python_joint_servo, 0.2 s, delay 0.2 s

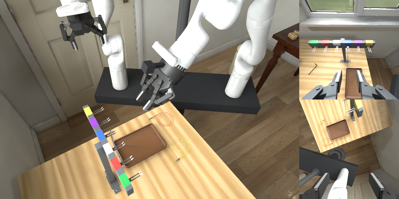R joints 25 -11 26 87 0 100 17, 311 -345 1201, 5 9 -99, 28 -96 -7, 85. L joints 56 17 24 81 -28 45 31, 514 -118 1161, 38 -55 -74, -81 -59 2, 34. Camera 919 -66 1645, -64 -7 -76, -10 100 0
right.servo_j([0.434, -0.200, 0.453, 1.525, -0.004, 1.747, 0.300])
right.gripper.move(0.085)
left.servo_j([0.985, 0.303, 0.418, 1.408, -0.493, 0.792, 0.535])
left.gripper.move(0.034)

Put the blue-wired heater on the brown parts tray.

left.servo_j([0.900, 0.383, 0.266, 1.530, -0.801, 0.394, 0.834])
